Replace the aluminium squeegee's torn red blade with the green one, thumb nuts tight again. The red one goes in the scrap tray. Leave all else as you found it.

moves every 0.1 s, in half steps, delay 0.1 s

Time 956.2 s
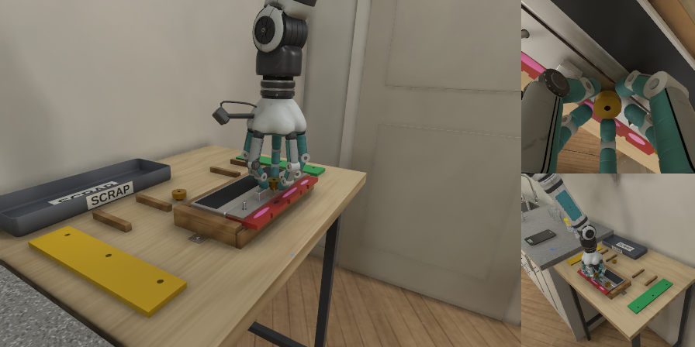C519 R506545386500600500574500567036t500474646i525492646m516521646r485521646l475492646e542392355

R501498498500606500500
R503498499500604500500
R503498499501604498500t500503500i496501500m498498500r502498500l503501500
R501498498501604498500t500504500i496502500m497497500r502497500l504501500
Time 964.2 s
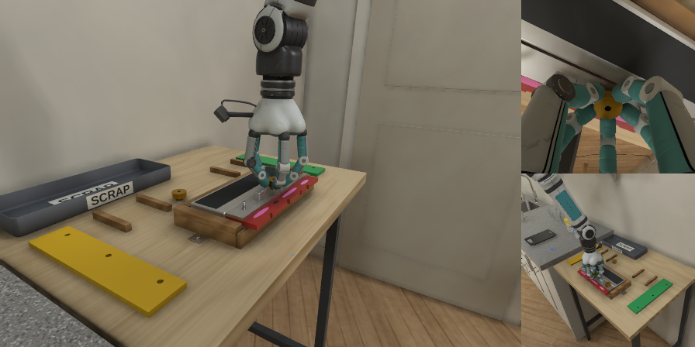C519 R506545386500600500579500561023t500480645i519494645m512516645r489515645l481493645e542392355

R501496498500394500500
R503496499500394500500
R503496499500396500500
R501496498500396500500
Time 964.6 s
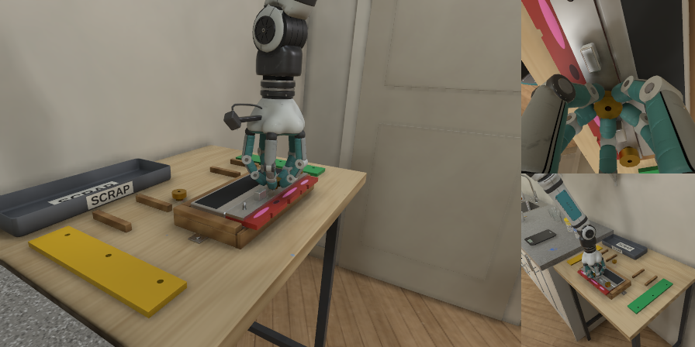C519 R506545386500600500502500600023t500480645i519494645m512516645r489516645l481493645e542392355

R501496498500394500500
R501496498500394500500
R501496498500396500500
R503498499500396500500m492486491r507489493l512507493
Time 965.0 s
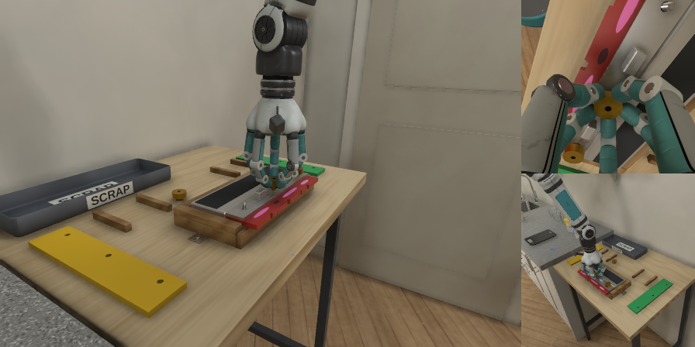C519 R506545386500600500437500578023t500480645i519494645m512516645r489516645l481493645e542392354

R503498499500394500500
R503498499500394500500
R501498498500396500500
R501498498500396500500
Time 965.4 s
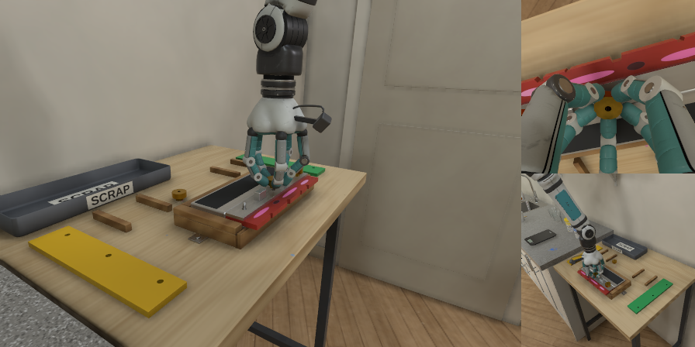C519 R507545386500600500400500509023t500480645i519494645m513516645r489516645l481494645e542392354

R501498498500396500500
R503498499500396500500
R503498499500394500500
R503498499500394500500
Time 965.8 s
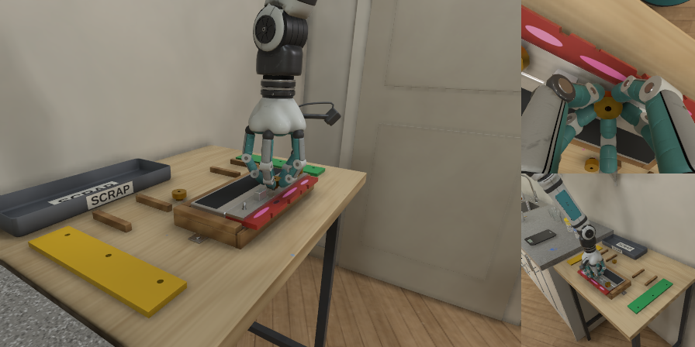C519 R507545386500600500424500435023t500480645i519494645m513516645r489516645l481494645e542392355

R500498500500396500500
R500498500500396500500
R501496498500396500500
R503496499500396500500
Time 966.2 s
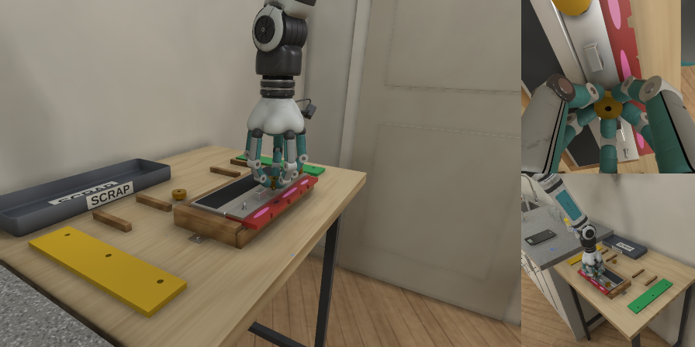C519 R506545386500600500503500400023t500480645i519494645m513516645r489516645l481494645e542392355

R503494499500396500500
R501494498500412500500
R501492498500454500500
R503492499500486500500
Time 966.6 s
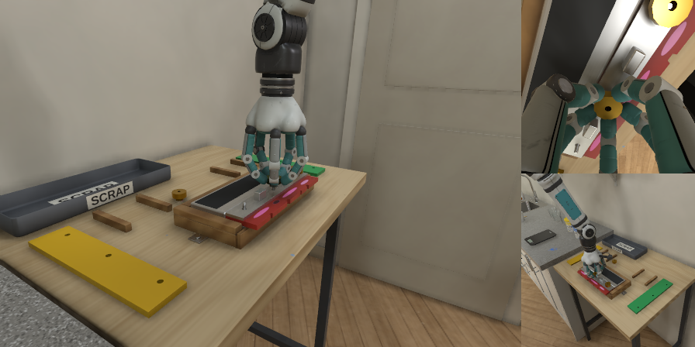C519 R506544386501600500558500419023t500480645i519494645m513516645r489516645l481494645e542392354

R503494499
Rm490487491r506488493
hold
hold
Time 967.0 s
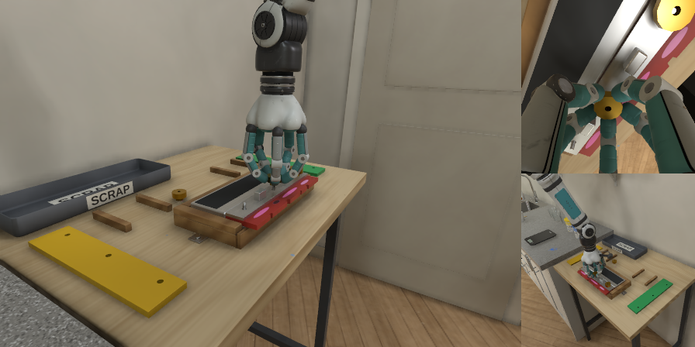C519 R506543386501600500559500420023t500480645i519494645m512516645r489515645l481494645e542391354

R503480499502516504500
R500464500504534508500
R488466507507558514500
R477478513508578520500
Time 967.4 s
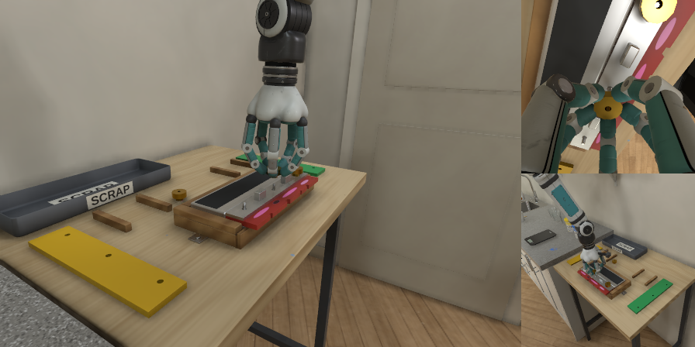C519 R505538387495600504537505407023t500480645i519494645m512516645r489515645l481494645e545387352

R468490519507584522500
R464496521503582524500
R461500522502578526500
R464502521499574526500
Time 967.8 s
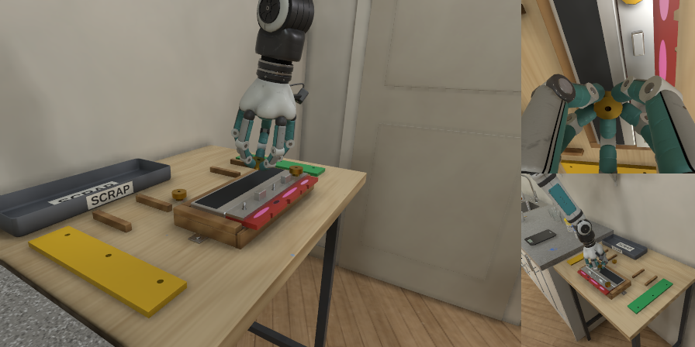C519 R498537391484598513482510402023t500480645i519494645m512516645r489515645l481494645e545386351

R468502519498572528500
R469504520497570527500
R467506521492570523500
R464506521485570522500t500511494i487503493m491486491r506489494l512507493
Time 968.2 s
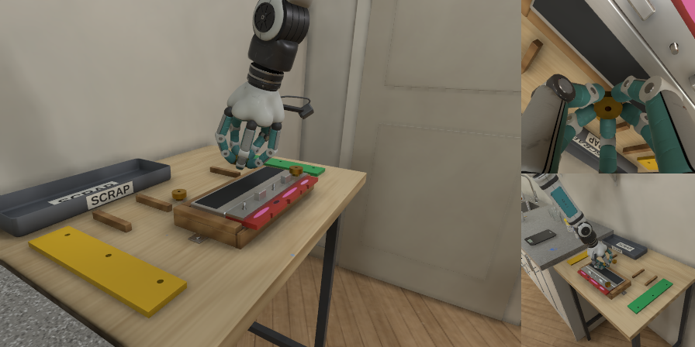C519 R489538397474594522428496431023t500480645i519494645m512516645r489515645l481494645e542390352

R465508520483568515500
R469508518480562508500
R472510517477562502500
R472510517476560500500
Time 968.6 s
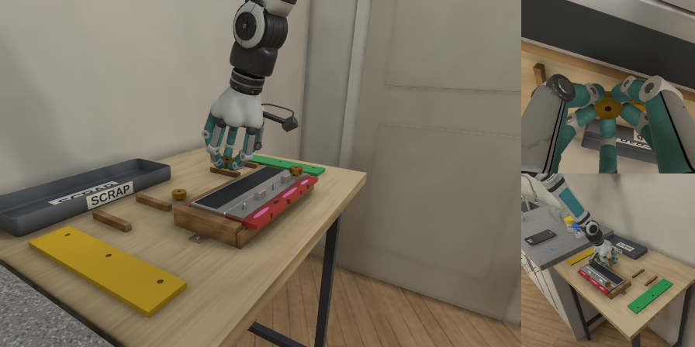C519 R481541401478596520405483474023t500480645i518494645m512516645r489516645l481494645e538396354

R468512519475566498500
R464516524475576495500
R462518525474582492500
R462520525475586490500
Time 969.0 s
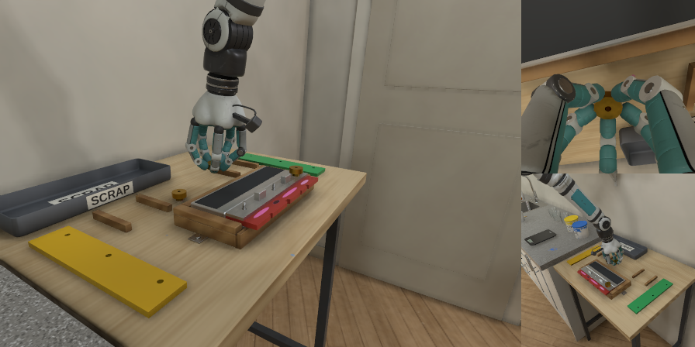C519 R475544405488599511404486523023t500480645i518494645m512516645r489516645l481494645e534403356

R463524523481584489500
R472534517487564491500
R483540510492540494500
R492536504497518498500
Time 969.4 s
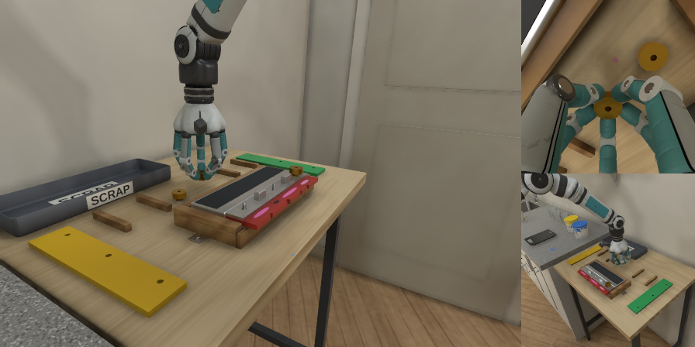C519 R467553410500600500431500572023t500480645i518494645m512516645r489516645l481494645e528424361

R499528502500506500500t500508496i491502496m494490494r504492496l508505496
R501514498t500502499i497501499m498497499r501498499l503502499
Rt500499500i501500500m500501500r500501500l499500500
hold
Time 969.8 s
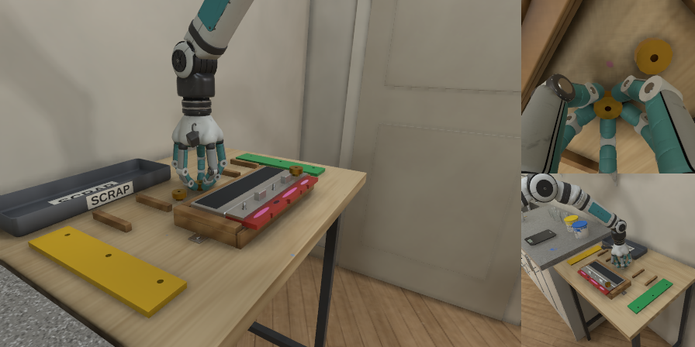C519 R467556410500600500433500574026t500479646i519494645m513517646r488517646l480493646e527428361

Rt500499500m501500500r499500500
Ri501500500m501500500r499501500l499500500
Rt500497500i503499500m502502500r498503500l497499500
Rt500494500i507498500m504505500r496505500l493498500
Ri506498501l494498501
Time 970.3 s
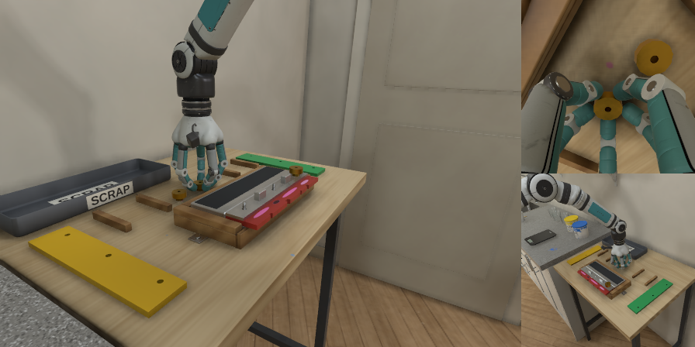C519 R467557410500600500433500574030t500477646i522493645m514518646r487519645l478493645e527428361

Rt500496501r497504501l496499501
Ri502499501m501502501
hold
hold
Rl499500500
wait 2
R502496497
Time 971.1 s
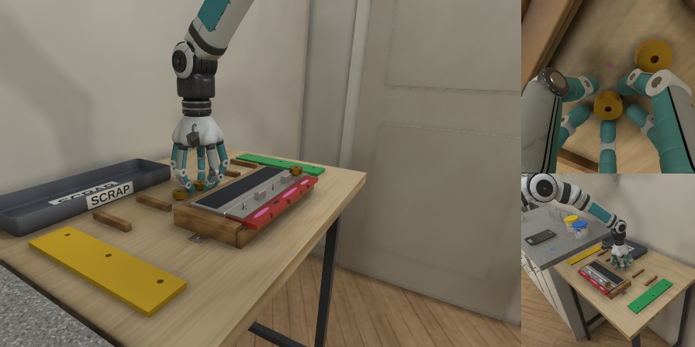C519 R467557410500600500433500574041t500471647i527491646m517523647r483523646l473491646e527428361

hold
hold
R503496499
R503482499502504501500
R503464499502514504500
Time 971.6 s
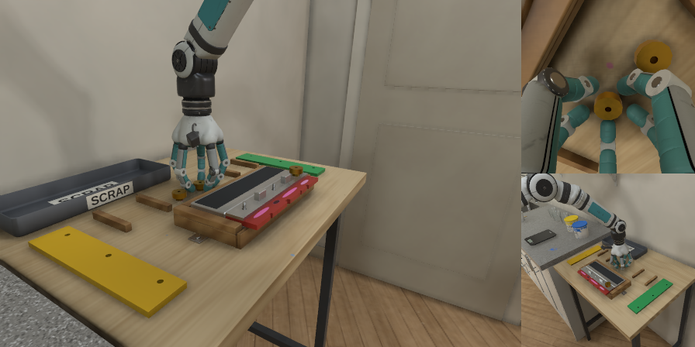C519 R467556410500600500433500574041t500471647i527491646m517523647r483523646l472491646e527426361

R504446498506546509500
R509438497510576514500t500501500i499500500m499499500r501499500l501500500
R524444497508590520500t500503499i497501499m497497498r502497499l503501499
R541458496506592523500t500501500i499500500m499499500r501499500l501500500
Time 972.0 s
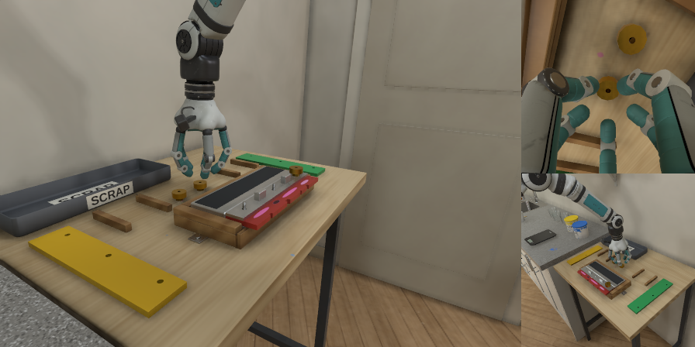C519 R468545410493600507469491595040t500472647i527491646m517523647r483523646l473491646e531411358

R555468496503592524500
R564474495501592527500l500500501
R567478494500588529500
R564482495497582529500
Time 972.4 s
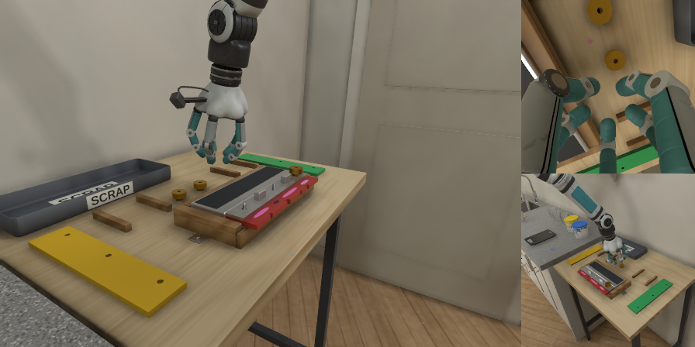C519 R480538409482597518539490591038t500473647i526491646m516522647r484522646l474491647e540396356

R561484495494580530500
R565488496487586527500
R569490498477590523500
R560494500475580512500
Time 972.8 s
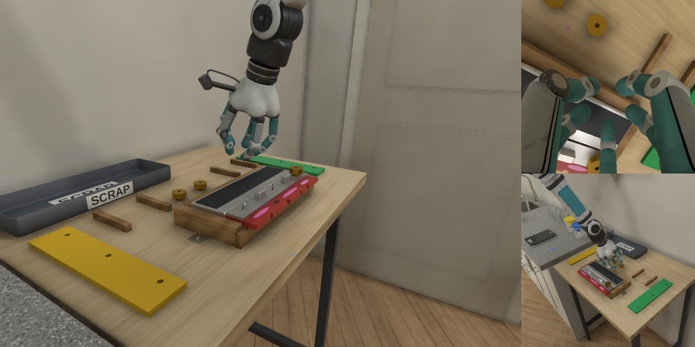C519 R494535409475594525586510549038t500473647i526491646m516522647r484522646l474491647e547389356

R552498499473568501500
R550500500471566497500
R554502498470572494500
R560504497471578493500
